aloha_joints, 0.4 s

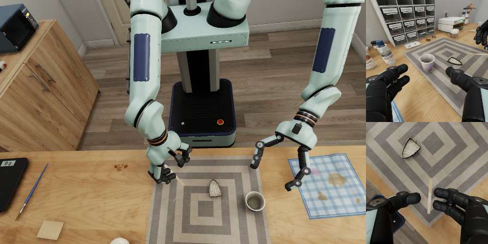R joints -31 74 -44 66 25 56 19, 762 -48 55, 14 14 -98, 70 -71 0, 26, tips 0 -25 158, 15 23 160, -15 24 160. L joints 20 55 -5 93 91 48 -81, 787 260 86, 72 -54 -44, -60 -80 0, 89, tips 0 57 177, 15 -55 178, -15 -55 178. Torso joints 532. Camera 1044 85 744, -57 -14 -81, -5 99 -14
[0.344, 0.960, -0.088, 1.620, 1.581, 0.846, -1.412, 0.59, 0.000, 0.057, 0.177, 0.015, -0.055, 0.178, -0.015, -0.055, 0.178, -0.544, 1.290, -0.774, 1.150, 0.434, 0.982, 0.331, 0.17, 0.000, -0.025, 0.158, 0.015, 0.023, 0.160, -0.015, 0.024, 0.160, 0.532]

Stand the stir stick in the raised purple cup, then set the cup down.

[0.344, 0.961, -0.088, 1.619, 1.579, 0.846, -1.411, 0.59, 0.000, 0.057, 0.177, 0.015, -0.055, 0.178, -0.015, -0.055, 0.178, -0.538, 1.315, -0.794, 1.094, 0.393, 1.047, 0.349, 0.17, 0.000, -0.025, 0.158, 0.015, 0.023, 0.160, -0.015, 0.024, 0.161, 0.532]
